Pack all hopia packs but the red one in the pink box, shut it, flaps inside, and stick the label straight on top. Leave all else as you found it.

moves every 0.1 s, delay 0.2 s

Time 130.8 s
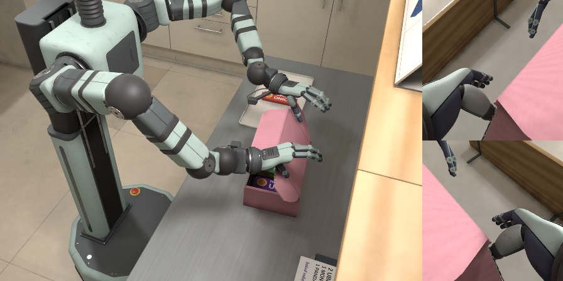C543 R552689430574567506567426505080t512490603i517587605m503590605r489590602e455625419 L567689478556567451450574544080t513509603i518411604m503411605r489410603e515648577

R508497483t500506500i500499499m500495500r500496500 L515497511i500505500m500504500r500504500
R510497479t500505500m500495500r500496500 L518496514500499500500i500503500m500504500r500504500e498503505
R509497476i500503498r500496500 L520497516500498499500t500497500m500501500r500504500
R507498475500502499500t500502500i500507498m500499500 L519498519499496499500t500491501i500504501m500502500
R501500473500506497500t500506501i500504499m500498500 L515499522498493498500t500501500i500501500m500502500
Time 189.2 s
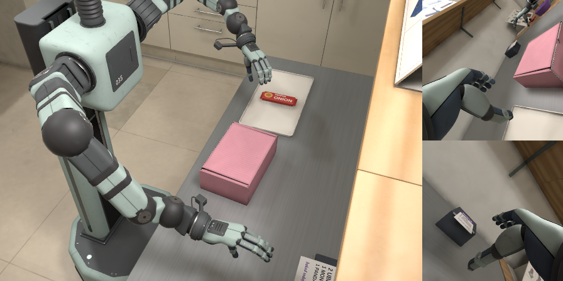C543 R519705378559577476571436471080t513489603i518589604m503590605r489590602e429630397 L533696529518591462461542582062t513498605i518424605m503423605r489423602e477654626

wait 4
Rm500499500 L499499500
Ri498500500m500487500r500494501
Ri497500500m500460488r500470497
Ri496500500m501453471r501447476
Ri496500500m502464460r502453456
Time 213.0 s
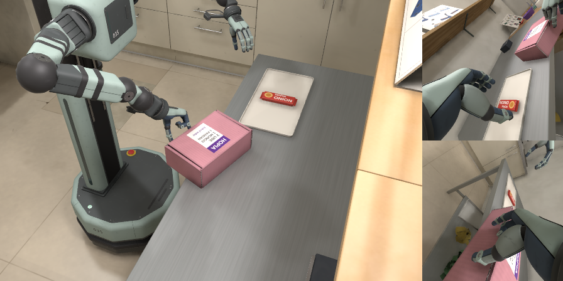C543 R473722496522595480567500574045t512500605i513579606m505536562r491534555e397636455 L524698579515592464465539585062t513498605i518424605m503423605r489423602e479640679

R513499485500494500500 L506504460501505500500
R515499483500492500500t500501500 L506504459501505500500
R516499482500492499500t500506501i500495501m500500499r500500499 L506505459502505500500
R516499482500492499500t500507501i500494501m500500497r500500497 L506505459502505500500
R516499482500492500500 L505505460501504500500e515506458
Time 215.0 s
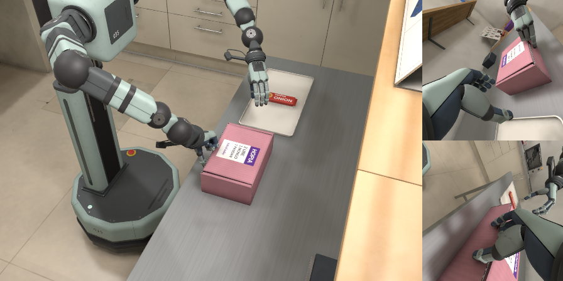C543 R495722471528595489537499593043t513502605i513577606m505537559r491535553e416636460 L533706519504595469487531594062t513498605i518424605m503423605r489423602e502638615

R494485503502507502500i499500500
R495480502505513504500i500499500
R499477501507520506500
R502477500508523507500 L499499500
R503483499507524507500e495498499 L498501496
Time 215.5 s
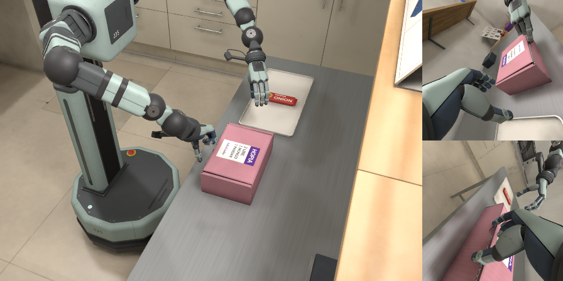C543 R493715472522597490551497586045t513500605i512579605m505536562r491534555e411633459 L533706519504595469487531594062t513498605i518424605m503423605r489423602e502638615

R503491498505526508500e498501499 L495504491
R501497498503525508500 L493507484
R501498498502526508500 L491508479
R502498498501526509500 L490509478500499500500
R502499498501525509500 L490509479
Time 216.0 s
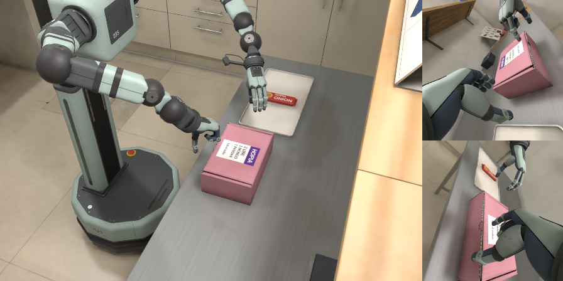C543 R494709471504600494585499552045t513500605i512578605m505536562r491534555e408631458 L531709513504595469487531594062t513498605i518424605m503423605r489423602e502640611

R502499498501525508500 L491509481
R501499498502525507500 L492509483
R501499498501520506500 L494510489
R501500499501514505500 L496511495
R500505501500508503500 L498509499
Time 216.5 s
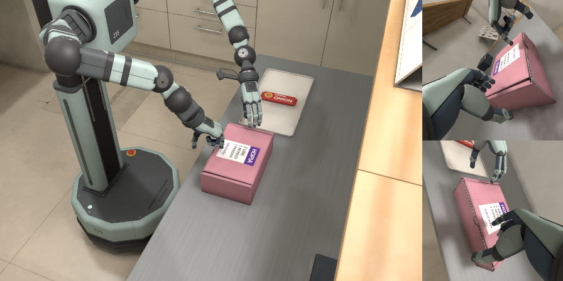C543 R495709469487599499599513507045t513500605i512578605m505536562r491534555e413627461 L527714502504595470486531594062t513498605i518424605m503423605r489423602e499645600

R499510502 L499507500
R499510502500500500500 L500504501
R499508502 L499503501
L499503502
R498504501
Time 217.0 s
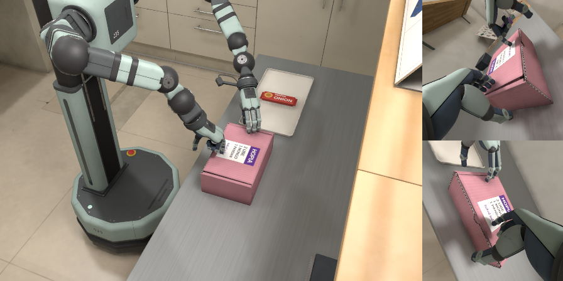C543 R495713469484599501599516497044t513500605i512578605m505536562r491534555e416628462 L526718500505595469486531594062t513498605i518424605m503423605r489423602e499648597

Ri501501500
Lm501501501
Ri501502500
L499504501
R499502501 L499506501
hold
Ri502502500
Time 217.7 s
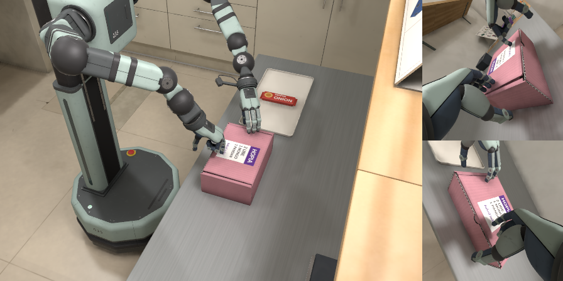C543 R495713469485599501599515497044t513500605i512578605m505536562r491534555e416628462 L526719500505595468486532594062t513498605i518423605m503423605r489423602e499649597

Lm501501501
hold
R500503500
R506502498 Lm500502501
R514502495i501503500
R520502493
R523503491
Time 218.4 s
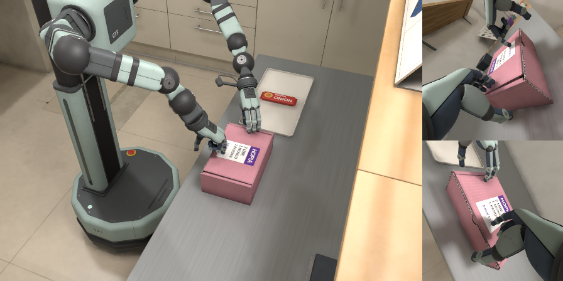C543 R497713468484599501599516498044t513500605i514577606m505536562r491534555e418628463 L526719500505595468486532594062t513498605i518423605m504423605r489423602e499649597

R524503491i499503500
R523502491
R524502490i498503499
R523502492i499502499
R520502498i499502499
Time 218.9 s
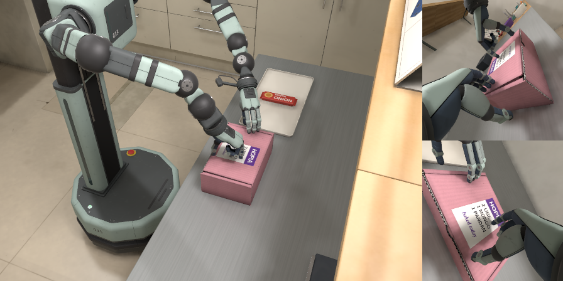C543 R511713462484599501599516498045t513500605i513580606m505536562r491534555e431632469 L526719500505595468486532594062t513498605i518423605m504423605r489423602e499649597

R516502505i499502499
R509501513 Lm500502501
R500501518i500501500
R488501517i501500500
R479501512i501498501
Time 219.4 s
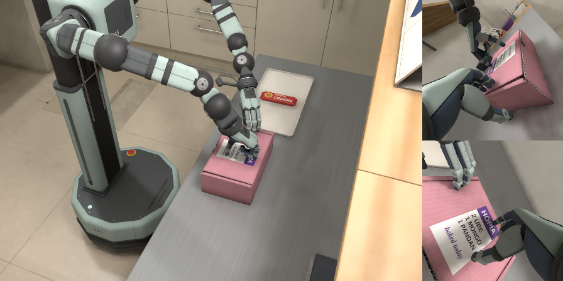C543 R518713465484599501599516497046t513500605i511581605m505536562r491534555e438634474 L526719500505595468486533594062t513498605i518423605m504423605r489423602e499649598

R478501508
R481501506i501495501
R488502504
R495502502i502494501
Lm500503501
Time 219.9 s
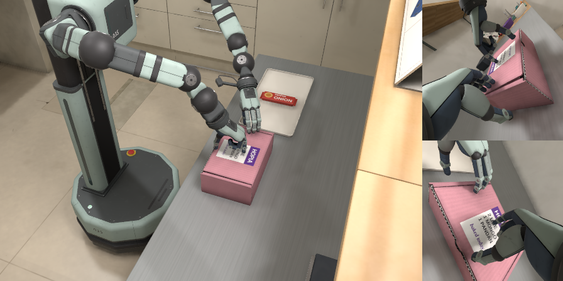C543 R510713470484599501599516497046t513500605i512582605m505536562r491534555e430630470 L526719500505595468486532594062t513498605i518423605m504423605r489423602e499649598

Ri502494501
R498501501t499498500i501497501 Lt500502500i500498500m499501501r500498500
R498496501t499496500i501500501 L498500502t500505500i500495500m499496501r500494500
R497489500 L499493503t500506500i500494500m499494501r500493500
R495479496500500498500i500503500 L500482506500498500500m500493501r500495500e502489509
R491473492500500495500i499503500 L501473512499496499500m501496499e504484516
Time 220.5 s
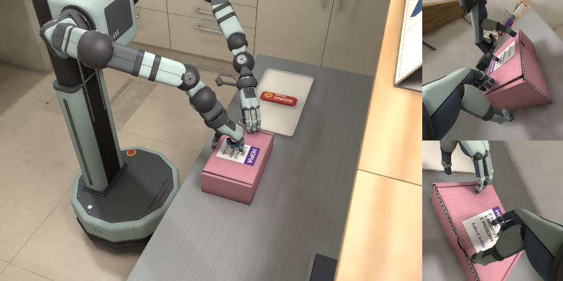C543 R509712471484599501599516498048t512497605i513579606m505536562r491534555e429629469 L526718501505595469486531594068t513501605i518420605m503421606r489420602e499649598

R484472485499500492500 L502471523498494499500m501499499
R478474477499501490500 L505473532497491499500
R473478472500502487500 L507477537496489499500
R472482470500501486500 L508481539495488499500
R473484471499501487500 L508482538496489499500
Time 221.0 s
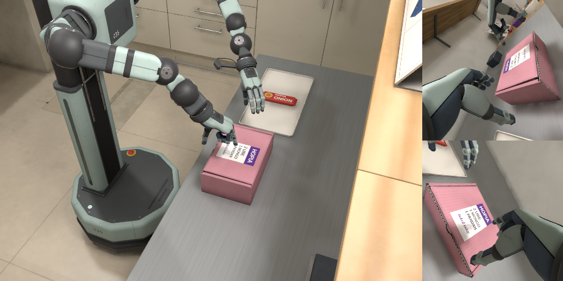C543 R502699462497600500600503496051t512496605i513583606m505536562r491534555e415624464 L529705511510594466476535590074t513504605i518417605m504417605r489416602e501639610

R477485475499501488500 L506484534497490499500
R483489482500501491500 L504489526497493499500
R489493489500501495500 L503494516498495499500
R495497495 L502497508e500502507
hold
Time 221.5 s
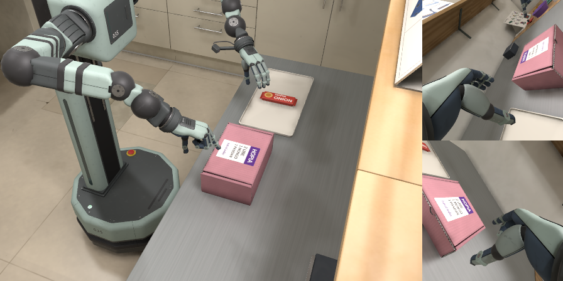C543 R490691448519598499598481494051t512496605i513583606m505536562r491534555e390631456 L532697528518591462461542582074t513504605i518417605m504417605r489416602e501632628

hold
hold
hold
hold
R499499502
R500499503
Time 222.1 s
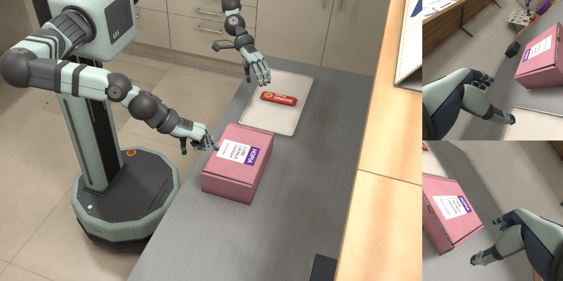C543 R490691447519598499598481494051t512496605i513583606m505536562r491534555e388632456 L533697529519591462460542581074t513504605i518417605m504417605r489416602e501633630

hold
L500499502
hold
hold
hold
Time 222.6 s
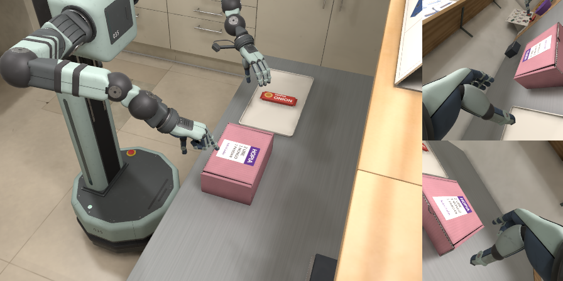C543 R490691447519598499598481494051t512496605i513583606m505536562r491534555e388632456 L533697529519591462460542581074t513504605i518417605m504417605r489416602e501633630

hold
hold
hold
hold
hold
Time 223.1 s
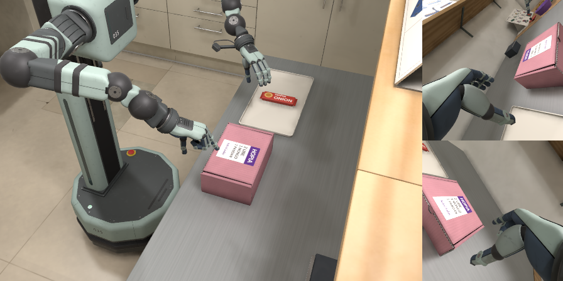C543 R490691447519598499598481494051t512496605i513583606m505536562r491534555e388632456 L533696529519591462460542581074t513504605i518417605m504417605r489416602e501633630

done
